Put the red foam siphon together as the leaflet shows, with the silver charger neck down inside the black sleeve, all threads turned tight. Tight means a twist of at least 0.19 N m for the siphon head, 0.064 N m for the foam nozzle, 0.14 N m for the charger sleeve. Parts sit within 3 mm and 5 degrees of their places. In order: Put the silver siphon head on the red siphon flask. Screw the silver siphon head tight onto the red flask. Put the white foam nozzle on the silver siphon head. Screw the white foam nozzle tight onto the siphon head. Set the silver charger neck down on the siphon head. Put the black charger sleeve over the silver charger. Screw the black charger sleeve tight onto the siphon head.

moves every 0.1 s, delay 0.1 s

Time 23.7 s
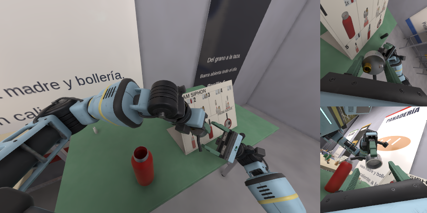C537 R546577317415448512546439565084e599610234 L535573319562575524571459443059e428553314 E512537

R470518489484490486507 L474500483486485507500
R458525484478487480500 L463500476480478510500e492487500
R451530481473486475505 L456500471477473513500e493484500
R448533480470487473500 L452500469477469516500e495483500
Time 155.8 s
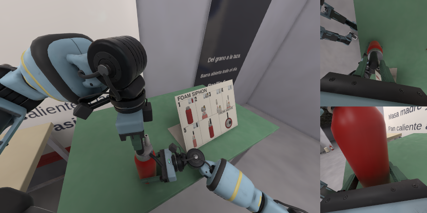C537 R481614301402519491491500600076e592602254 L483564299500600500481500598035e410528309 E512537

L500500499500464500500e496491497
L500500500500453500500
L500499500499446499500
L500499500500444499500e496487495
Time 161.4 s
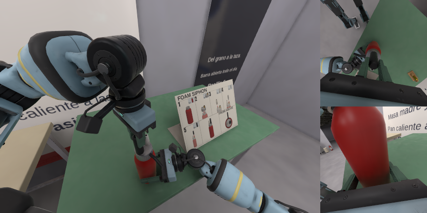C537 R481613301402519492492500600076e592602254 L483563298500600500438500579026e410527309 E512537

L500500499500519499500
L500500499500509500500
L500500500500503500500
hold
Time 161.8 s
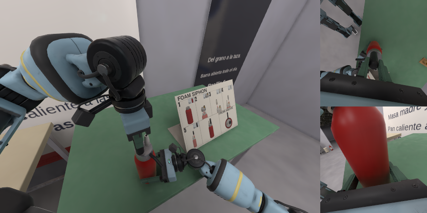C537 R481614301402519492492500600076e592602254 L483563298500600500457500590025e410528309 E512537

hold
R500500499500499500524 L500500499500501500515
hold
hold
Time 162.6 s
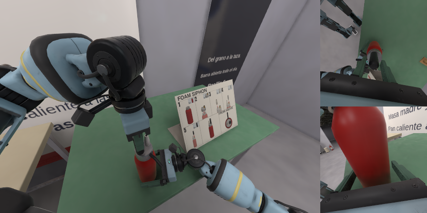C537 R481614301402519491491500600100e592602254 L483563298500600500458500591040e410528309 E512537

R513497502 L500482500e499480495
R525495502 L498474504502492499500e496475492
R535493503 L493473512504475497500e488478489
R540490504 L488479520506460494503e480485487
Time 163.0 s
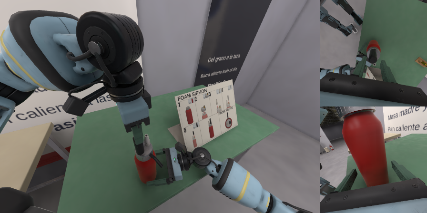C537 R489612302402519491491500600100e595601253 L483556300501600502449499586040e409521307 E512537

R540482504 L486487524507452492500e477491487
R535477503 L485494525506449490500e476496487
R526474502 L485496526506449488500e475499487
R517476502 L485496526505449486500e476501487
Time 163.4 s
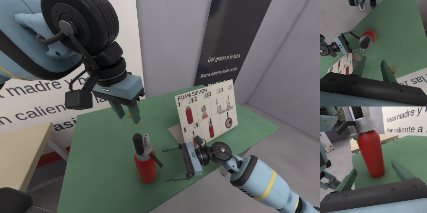C537 R506602304402519491491500600100e608595249 L476550311509598517403505522043e397517300 E512537

R510482501 L485496525504450484500e478502487
R506490501 L485496525503450482500e478504487
R503495501 L485496525502451480503e480505487
L485496525501452479500e481507488
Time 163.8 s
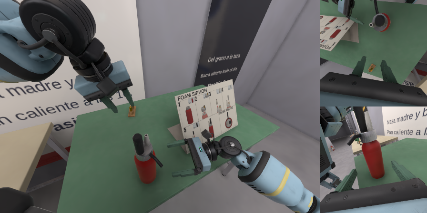C537 R510597304402519491491500600100e611592249 L469548322516594531418531451044e387518294 E512537

L485496525500452477500e481508488
L485496525499453475500e482509488
L485495525499454474500e482510488
L485495525498455472500e483511488
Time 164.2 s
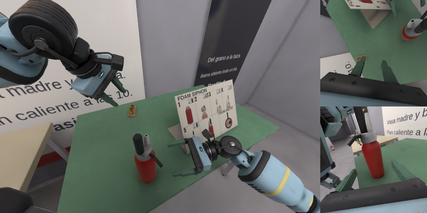C537 R510597304402519491491500600100e611592249 L463547332522588543475547416046e381521290 E512537

L485495525497456470500e484511488
L485495525496458469503e486511489
L485495524496461468500e487512489
L487496521496465470500e489510490
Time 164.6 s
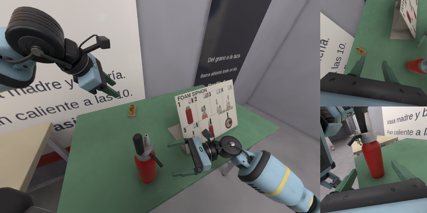C537 R510597304402519491491500600100e611592249 L457545343528579555551537422049e375526286 E512537

L489497517496473476500
R500500500 L492497514497479480500
L493497512497482483500
L494499508497487487500
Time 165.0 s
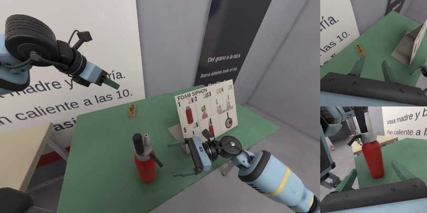C537 R509597304402519491491500600100e611592249 L452543350531571563587506451049e371530282 E512537

L497499504499494493500
hold
hold
hold
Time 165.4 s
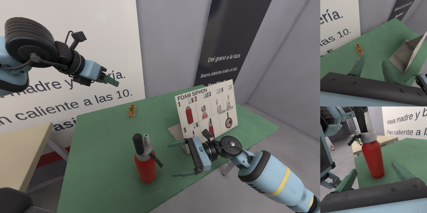C537 R509597304402519491491500600100e611592249 L451543351532569564590500456049e370530281 E512537

hold
hold
hold
hold
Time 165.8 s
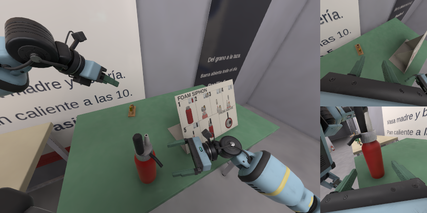C537 R509597304402519491491500600100e611592249 L451543351532569564590500456049e370530281 E512537

hold
hold
hold
hold
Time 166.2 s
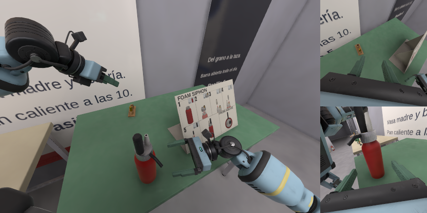C537 R509597304402519491491500600100e611592249 L451543351532569564590500455049e370530281 E512537

done
